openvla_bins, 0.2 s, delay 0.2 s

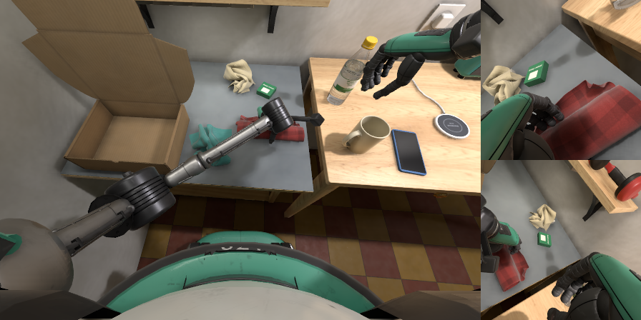R 293 -157 402, 0 46 89, -47 -79 41, 14, tips 15 32 124, 21 61 126, 4 61 126, -13 61 122, -27 64 110. L 108 -104 636, 0 45 89, -9 89 -45, 70, tips 15 -4 124, 21 -89 125, 4 -89 125, -13 -90 122, -27 -91 109. Base. Head 0 55. Camera 543, 0 -46 -89

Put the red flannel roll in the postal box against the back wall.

128 128 128 128 128 128 38 128 128 128 128 128 128 128 128 128 128 128 128 128 128 128 129 129 130 128 128 128 186 128 128 128 128 128 128 128 128 128 128 128 128 128 128 128 128 128 128 128 128
